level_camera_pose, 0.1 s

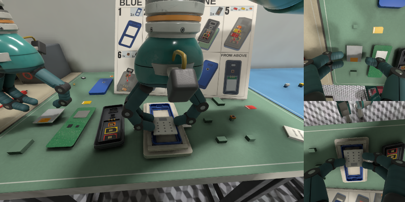R 22 155 146, -1 100 -1, -100 -1 -5, 35, tips 0 -28 130, 12 24 131, -12 24 131. L -248 155 200, 0 100 0, 100 0 5, 46, tips 0 32 130, 12 -31 130, -12 -31 130. Base. Head -21 34. Camera 188, 0 56 83, 100 0 0
R505539286499600499400499495035t500500500i500500500m500500500 L438539300500600500600500505046t500500500i500500500m500500500 B500500500 E500500

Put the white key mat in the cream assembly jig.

R505539286500600500400500493020t500504498i500497499m500496498 L438539300500600500600500505047
